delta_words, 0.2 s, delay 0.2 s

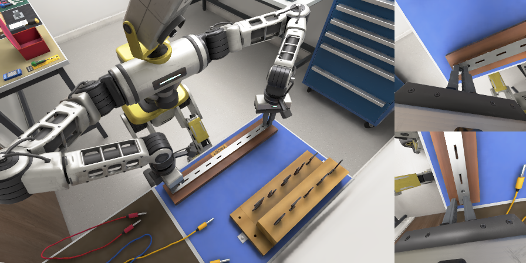R -130 659 296, 0 100 -1, 63 -1 -78, 16. L 216 661 535, 1 100 -1, -100 1 0, 9. Base. Camera 1439, -6 79 60, 100 7 0

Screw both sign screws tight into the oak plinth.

R down 6 tipaway 1 cw 1 open 1 L left 1 down 4 tipaway 0 close 9 B500500500
